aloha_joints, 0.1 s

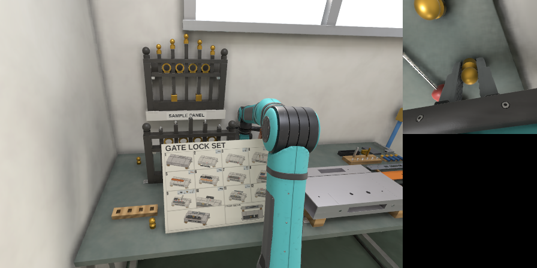R joints 30 16 96 0 68 95, 699 -367 15, 1 0 -100, 82 -57 1, 21. Base. Camera -70 323 615, 78 -44 -44, -47 -88 3
[0.525, 0.274, 1.670, 0.009, 1.187, 1.653, 0.19, 0.000, 0.000, 0.000]

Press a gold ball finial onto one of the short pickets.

[0.524, 0.266, 1.652, 0.008, 1.214, 1.654, 0.00, 0.000, 0.000, 0.000]
